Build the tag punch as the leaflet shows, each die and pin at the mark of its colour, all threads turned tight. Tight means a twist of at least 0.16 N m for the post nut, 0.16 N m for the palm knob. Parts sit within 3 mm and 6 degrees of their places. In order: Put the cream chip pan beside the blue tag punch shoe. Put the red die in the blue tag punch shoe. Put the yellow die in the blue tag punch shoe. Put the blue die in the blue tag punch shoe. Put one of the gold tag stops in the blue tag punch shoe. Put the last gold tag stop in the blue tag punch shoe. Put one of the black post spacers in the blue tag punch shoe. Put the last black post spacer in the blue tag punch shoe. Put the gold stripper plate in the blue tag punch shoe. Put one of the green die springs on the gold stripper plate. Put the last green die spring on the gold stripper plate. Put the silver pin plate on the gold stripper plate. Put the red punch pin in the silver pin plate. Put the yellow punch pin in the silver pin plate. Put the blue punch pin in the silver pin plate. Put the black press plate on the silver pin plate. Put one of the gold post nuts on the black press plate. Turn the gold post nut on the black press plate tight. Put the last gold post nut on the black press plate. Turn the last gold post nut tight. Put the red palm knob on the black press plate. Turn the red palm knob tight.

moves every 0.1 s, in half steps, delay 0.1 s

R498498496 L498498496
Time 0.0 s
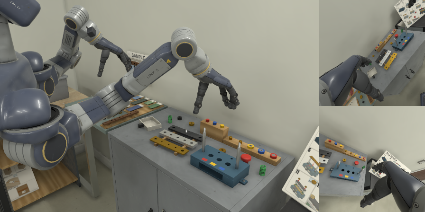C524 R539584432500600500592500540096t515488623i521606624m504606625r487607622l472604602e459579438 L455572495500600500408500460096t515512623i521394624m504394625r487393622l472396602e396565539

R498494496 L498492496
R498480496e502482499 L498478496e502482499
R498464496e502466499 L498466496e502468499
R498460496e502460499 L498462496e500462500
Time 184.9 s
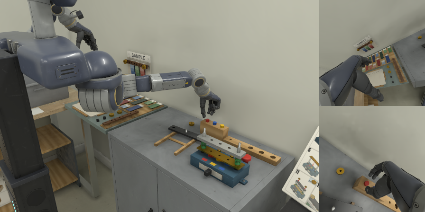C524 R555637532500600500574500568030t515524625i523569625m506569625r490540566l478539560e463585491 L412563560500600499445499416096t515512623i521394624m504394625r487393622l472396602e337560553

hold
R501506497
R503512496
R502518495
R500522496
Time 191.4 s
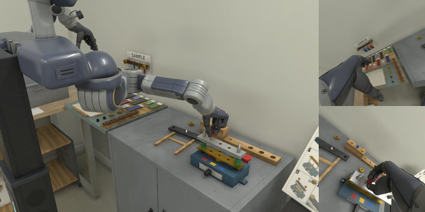C524 R547627467503600503573496568010t516535625i524560625m506559625r490543556l478541551e470581491 L412563560500600499445500416096t515512623i521394624m504394625r487393622l472396602e337560553

hold
R500500496
hold
hold
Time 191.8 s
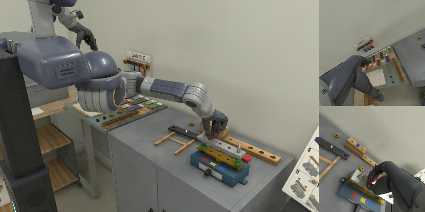C524 R547629467504600502574496567010t516535625i524560625m506559625r490543556l478541551e468582491 L412563560500600499445500416096t515512623i521394624m504394625r487393622l472396602e337560553

hold
R499500498
R499506498
R501510497
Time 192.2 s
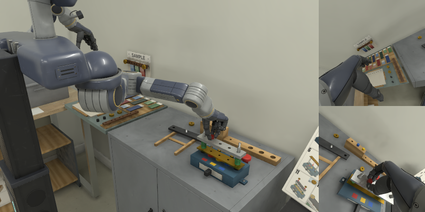C524 R547629467504600502574496567010t516535625i524560625m506559625r490543556l478541551e468582491 L412563560500600499445500416096t515512623i521394624m504394625r487393622l472396602e337560553

R501508497
R501504497
hold
hold
Rt500506498i499496499m500497499
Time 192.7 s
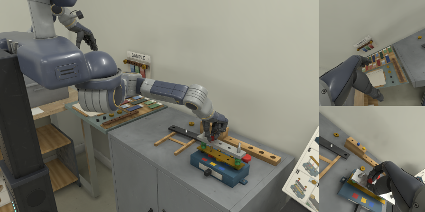C524 R547631467504600502574496567010t516535625i524560625m506559625r490543556l478541551e468583491 L412563560500600499445500416096t515512623i521394624m504394625r487393622l472396602e337560553

Rt501500500i500499500m500499500
Rt500499500i500502500m500502500
Rt500497500i500503500m500503500
Rt500496500i500504500m500504500
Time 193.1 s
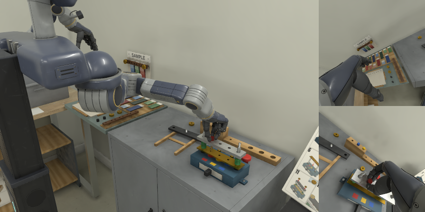C524 R548631467504600502574496567013t516533625i524562626m506560626r490543556l478541551e468583491 L412563560500600499445500416096t515512623i521394624m504394625r487393622l472396602e337560554

Rt500492500i500506500m500507500r500499502l500499501
Rt499492500i500504500m500505500r500498506l501497503
Rt499495500i500502500r500499504l500498505
Rt499499500r500499503
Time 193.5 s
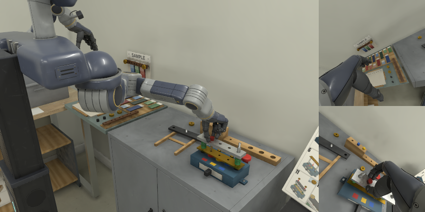C524 R548631467504600502574496567026t515526625i524567626m506567626r490541559l479539553e468583491 L412563560500600499445500416096t515512623i521394624m504394625r487393622l472396602e337560553

R498500496t500501500r500499505l500500502
Rr500499505l500501503
Rt500501500
Rr500500502l500500503
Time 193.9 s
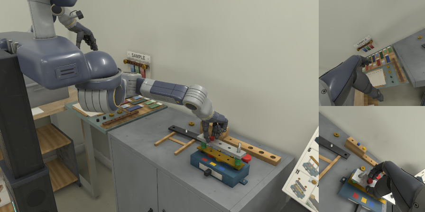C524 R547631467504600502574496567026t515526625i524567626m506567626r490540565l478539557e468583491 L412563560500600499445500416096t515512623i521394624m504394625r487393622l472396602e337560553

hold
hold
R502480499t500498500i500502500m500503500l501500501e505484502
R506460506e505474504
R516460530e497478504
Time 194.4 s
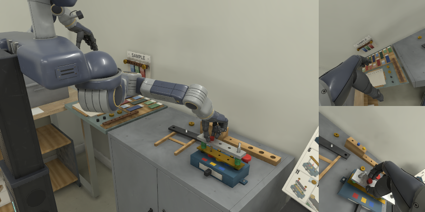C524 R547629467504600502574496567026t515526625i524568626m506567626r490540566l478539559e468582491 L412563560500600499445500416096t515512623i521394624m504394625r487393622l472396602e337560553

R526470558501500502500e491480505
R534482577499500503500e495482503
R537490582e498488501
R538496584498500501500e498496501
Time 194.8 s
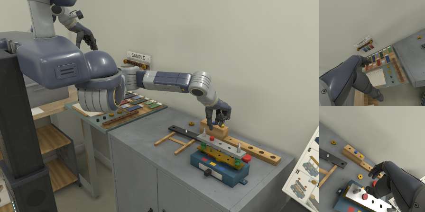C524 R553623479503600502574497567030t515525625i524569626m506570626r490540566l479539560e467577492 L412564560500600499445500416096t515512623i521394624m504394625r487393622l472396602e337560553

R539498583e511496499
R539502581500500500500e517496498
R537506582501500502500
R537520578
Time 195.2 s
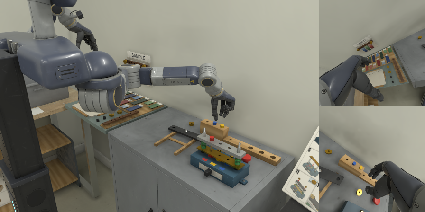C524 R561622499501600500574499567030t515524625i524569626m506570626r490540566l479539560e469576492 L412563560500600499445500416096t515512623i521394624m504394625r487393622l472396602e337560553

R533536571500500500500
R524548550
R516554530e516522492
R507546512
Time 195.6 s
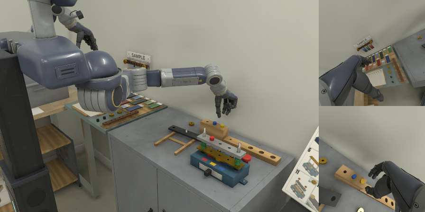C524 R569629515500600500574500568030t515524625i524569626m506570626r490540566l479539560e475579490 L412564560500600499445500416096t515512623i521394624m504394625r487393622l472396602e337560553

R501530502
R499516498
R500504496500500500500
hold
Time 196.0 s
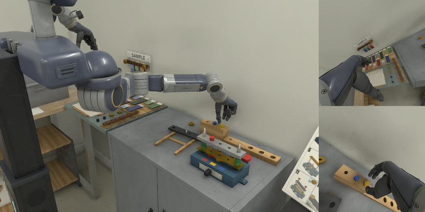C524 R569637517500600500574500568030t515524625i524569626m506570626r490540566l479539560e476582489 L412563560500600499445500416096t515512623i521394624m504394625r487393622l472396602e337560553

hold
hold
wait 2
R499506498
R499512498
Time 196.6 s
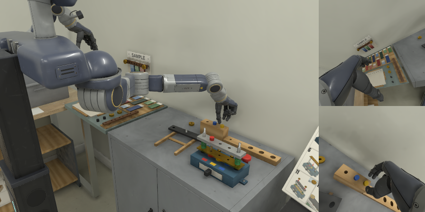C524 R569637517500600500574500568030t515524625i524569626m506570626r490540566l479539560e476582489 L412563560500600499445500416096t515512623i521394624m504394625r487393622l472396602e337560553

R500518496
R500522496
R499520498
R499516498
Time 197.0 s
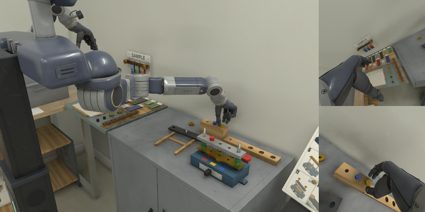C524 R569641517500600500574500568030t515524625i524569626m506570626r490540566l479539560e476585489 L412563560500600499445500416096t515512623i521394624m504394625r487393622l472396602e337560553

R498510496
R498506496
hold
hold
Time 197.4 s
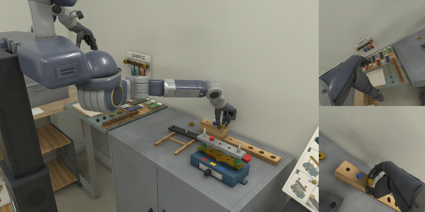C524 R569644517500600500574500568030t515524625i524569626m506570626r490540566l479539560e476586488 L412563560500600499445500416096t515512623i521394624m504394625r487393622l472396602e337560553

Rt500506500i500494500m500495500
Rm500494500
Rt500506500i500493500m500494500
Rt500505500i500493500m500494500
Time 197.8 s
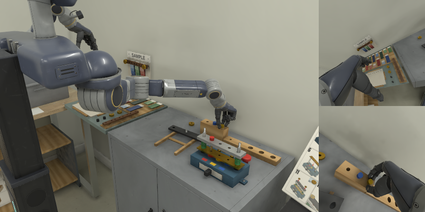C524 R569644517500600500574500568021t515529625i524564626m506565626r490540566l479539560e476586488 L412563560500600499445500416096t515512623i521394624m504394625r487393622l472396602e337560553

Rt500505500i500493500m500494500
R501500497t500505500i500493500m500494500
Rt500501499m500498499
Rt501508497i499496498m500497498l500500499
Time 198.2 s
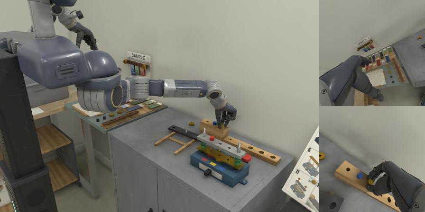C524 R569644517500600500574500568012t515532625i524558626m506560626r490540566l479539560e476586488 L412563560500600499445500416096t515512623i521394624m504394625r487393622l472396602e337560553

Rt501515495i498494497m500494497r500500497l500500497
Rt502517495i498494497m500493497
Rt501513496i498494498m500494497r500500497
Rr500500497l501501498
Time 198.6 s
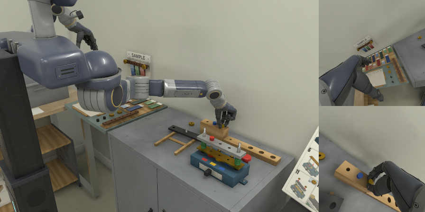C524 R569644517500600500574500568010t515534624i524557626m506560626r490540563l479539557e476586488 L412563560500600499445499416096t515512623i521394624m504394625r487393622l472396602e337560553

Rr500500497l501501498
Rl501501498
Rr500500497l500500498
R501496497
R501486497r500501497l500500498
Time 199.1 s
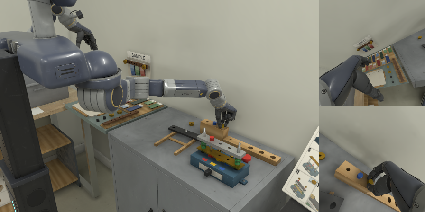C524 R569644517500600500574500568010t515534624i524557626m507560625r490540560l479540554e476586488 L412563560500600499445500416096t515512623i521394624m504394625r487393622l472396602e337560553

R501472497e503480505
R498452496
R496436493r499501499l500501498
R494430476
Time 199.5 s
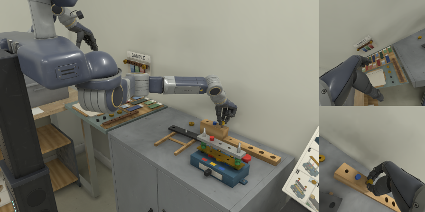C524 R569638517500600500574500568010t515534624i524558626m507560625r491541557l479540553e476583489 L412564560500600499445499416096t515512623i521394624m504394625r487393622l472396602e337560553

R489434454
R481450431t501512497r500502499e492474506
R478466415t501513496i499493497m499493497e489478506
R476474407t502515495i499492497m499492497e495486503
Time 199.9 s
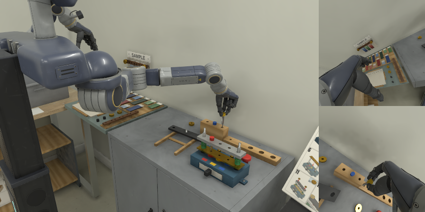C524 R567624508500600500574500567010t515534624i524558626m507560625r490542557l478541551e473577491 L412563560500600499445499416096t515512623i521394624m504394625r487393622l472396602e337560553

R475478405t502517494i498492497e503488501
R475478405i498492497
R475480405m500491496
R475480405
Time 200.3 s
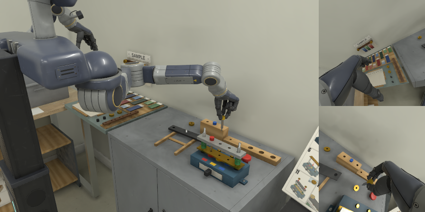C524 R561619487501600500574499567009t515534624i524557625m506560625r490543556l478541551e473574492 L412564560500600499445499416096t515512623i521394624m504394625r487393622l472396602e337560553

R477482406e528486494
R479486414e532486492
R482492428e531496490
R486500448e523500492
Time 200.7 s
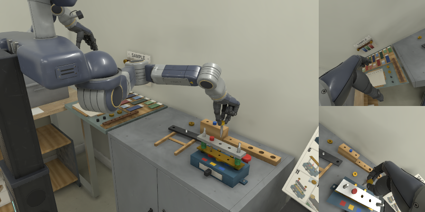C524 R556615468501600500574499567009t515534624i524557625m506560625r490543556l478541551e478572490 L412563560500600499445500416096t515512623i521394624m504394625r487393622l472396602e337560553

R492506468t501513496i498493498m500493497e517500493
R496506484t501511496i499494498m500494497
Rt501511497
hold
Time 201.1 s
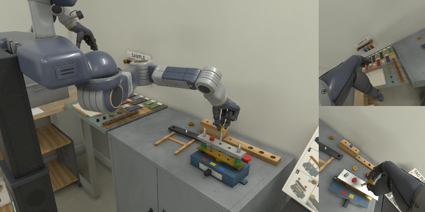C524 R554616460500600500574500568010t515534624i524557626m506560625r490543556l478541551e481572489 L412563560500600499445499416096t515512623i521394624m504394625r487393622l472396602e337560553

hold
hold
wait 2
R498502496502500499500
R497506495503500496500
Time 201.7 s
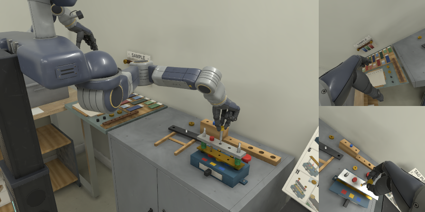C524 R554616460500600500574500568010t515534624i524557625m506560625r490543556l478541551e481572489 L412563560500600499445500416096t515512623i521394624m504394625r487393622l472396602e337560553

R498512496
R498518496
R499524498
R501528497
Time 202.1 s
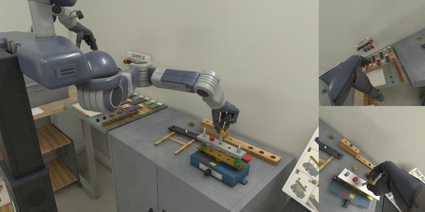C524 R554619460502600501574498568010t515534624i524557625m506560625r490543556l478541551e481574489 L412563560500600499445500416096t515512623i521394624m504394625r487393622l472396602e337560553

R501530497
R500532496
R499530498e497510499
R499526498
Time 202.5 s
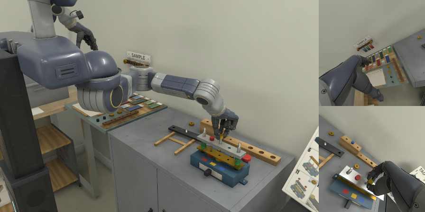C524 R554625460501600501574498568010t515534624i524557625m506560625r490543556l478541551e480578489 L412563560500600499445500416096t515512623i521394624m504394625r487393622l472396602e337560553

R499514498
hold
hold
R500498496
R500502496
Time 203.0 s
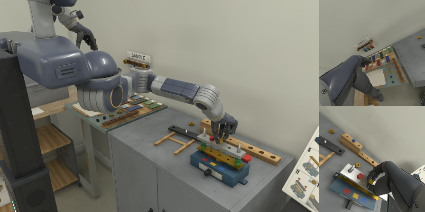C524 R554629460502600501574498568010t515534624i524557625m506560625r490543556l478541551e480579489 L412563560500600499445500416096t515512623i521394624m504394625r487393622l472396602e337560553

R501508497
R501510497
R499508498
hold
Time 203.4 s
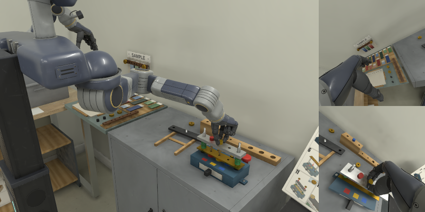C524 R554631460502600501574498568010t515534624i524557625m506560625r490543556l478541551e480580489 L412563560500600499445500416096t515512623i521394624m504394625r487393622l472396602e337560553

hold
Rt502513496
hold
Rt502510497i499496498m500495498
Rt501503499i499499499m500498499
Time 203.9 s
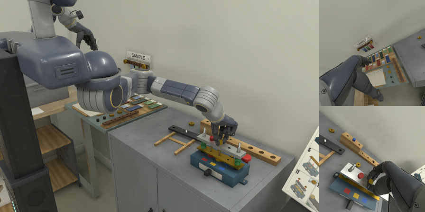C524 R554631460502600501574498568010t515534624i525557625m506560625r490543556l478541551e480580489 L412563560500600499445500416096t515512623i521394624m504394625r487393622l472396602e337560553

Rt500499500i500501500m500501500
Rt500497500i500502500m500502500
Rt500496500i500503500m500503500
Rt500495500i500504500m500504500
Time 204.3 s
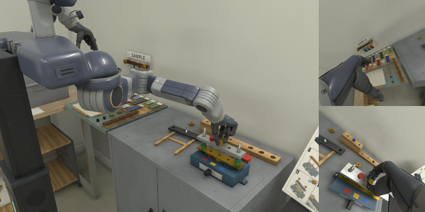C524 R554631461502600501574498568013t515533624i525559625m506562625r490543556l478541551e480580489 L412563560500600499445500416096t515512623i521394624m504394625r487393622l472396602e337560553

Rt500493500i500508500m500506500r500500503l500500503
Rt501493500m500503500r500499504l500499503
R500500496t500497500i499504500r500498507l501498506
Rt500501500l500499504
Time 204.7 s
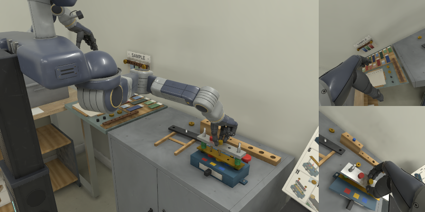C524 R554631461502600501574498568023t514527624i525564625m506566625r490543557l478541552e480580489 L412563560500600499445500416096t515512623i521394624m504394625r487393622l472396602e337560553

Rr500500503l500500503
Rr500500502l500500502
Rr500500502
hold
Rl500500501
R501496497t500497500i500503500m500503500r500499501
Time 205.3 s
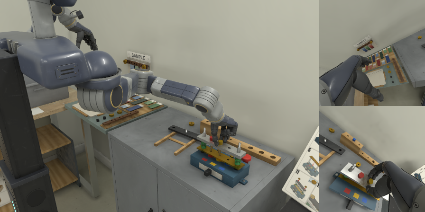C524 R554631460502600501574498568025t515527624i524567625m506567625r490541565l478540558e480580489 L412563560500600499445500416096t515512623i521394624m504394625r487393622l472396602e337560553

R501478502
R502460512500498500500i500502500l501500501
R505458545500494500500e484476508
R509470577500490500500e471474513
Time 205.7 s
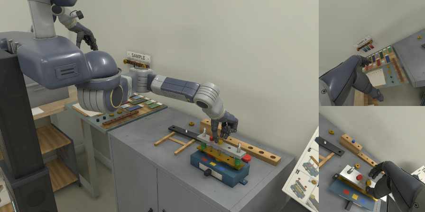C524 R554627462502600501573498568030t515524624i524569625m506569625r490540566l478540559e479578489 L412563560500600499445500416096t515512623i521394624m504394625r487393622l472396602e337560553

R512482595500490500500
R514492603500488500500
R513496606500488500500
R513500606500488500500e486494503
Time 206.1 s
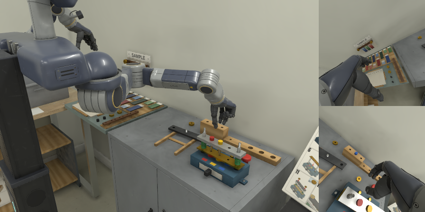C524 R557622482501600501567499574031t515524624i524569625m506570625r490540566l479540559e473575492 L412563560500600499445500416096t515512623i521394624m504394625r487393622l472396602e338560554

R514500603501488502500e498490501
R514504603501488502500e506496499
R513516602500488500500
R513530593500488500500
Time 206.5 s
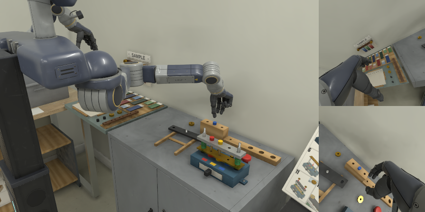C524 R560623507500600500560500580031t515524624i524569625m506570625r490540566l479540559e472574492 L412564560500600499445500416096t515512623i521394624m504394625r487393622l472396602e337560553

R510546570502490499500
R507556544502494499500
R504550520e512522493
R500536504e503512496
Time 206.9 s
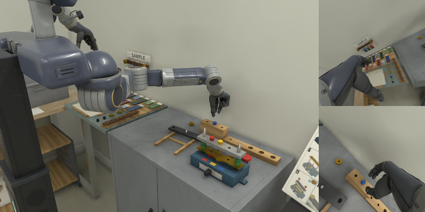C524 R562632524499600499554501584031t515524624i524569625m506570625r490540566l479540559e475579490 L412564560500600499445500416096t515512623i521394624m504394625r487393622l472396602e337560553

R498518496
hold
R500500496
hold
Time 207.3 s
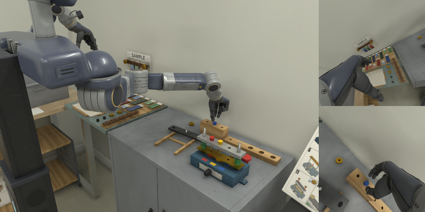C524 R562637525499600500554501584031t515524624i524569625m506570625r490540566l479540559e475580490 L412563560500600499445500416096t515512623i521394624m504394625r487393622l472396602e337560553

hold
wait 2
R501504497500498500500
R501510497
R500518496
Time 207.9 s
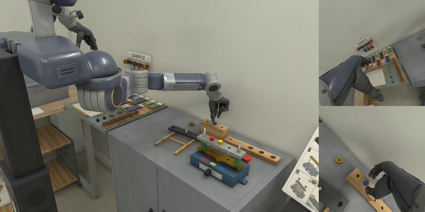C524 R562638525500600500554501584031t515524624i524569625m506570625r490540566l479540559e476581490 L412563560500600499445500416096t515512623i521394624m504394625r487393622l472396602e337560553

R500522496
R501520497
R499514498
R499510498
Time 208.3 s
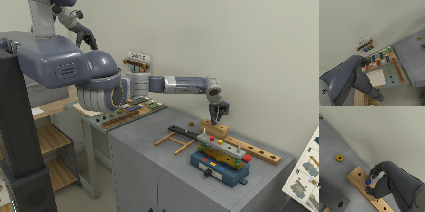C524 R562642524499600500553501585031t515524624i524569625m506570625r490540566l479540559e476583489 L412563560500600499445500416096t515512623i521394624m504394625r487393622l472396602e337560553

R499506498
hold
hold
Rt500504500i500496500m500496500
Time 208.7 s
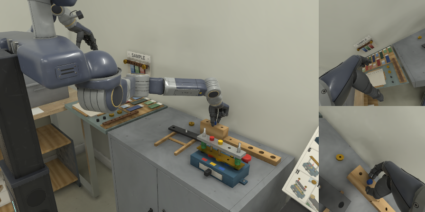C524 R562644525499600500553501585031t515524624i524569625m506570625r490540566l479540559e476584489 L412563560500600499445500416096t515512623i521394624m504394625r487393622l472396602e337560553

Rt500505500m500495500
Ri500495500m500495500
Rt500504500i500495500m500495500
Rt500504500i500495500m500495500
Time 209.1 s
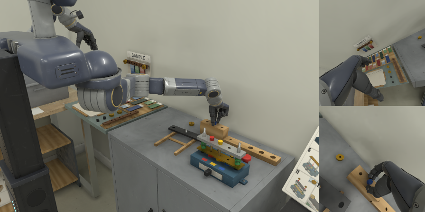C524 R562644525500600500553501585021t515529624i524565625m506565625r490540566l479540559e476584489 L412563560500600499445500416096t515512623i521394624m504394625r487393622l472396602e337560553

Ri500495500m500495500
Rt500503500i500495500m500495500
Rt500504500i500495500m500495500
Rt500501500i500499500m500499500
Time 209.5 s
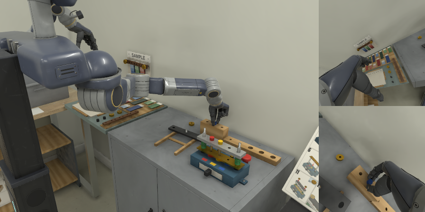C524 R562644525500600500553501585014t515531624i524560626m506560626r490540566l479540559e476584489 L412563560500600499445500416096t515512623i521394624m504394625r487393622l472396602e337560553

Rt501508498i499497499m500497498r500500499l500500499
Rt502514495i499495497m499495496r500500497l500500497
Rt502517494i498492497m499492496
Rr500500497
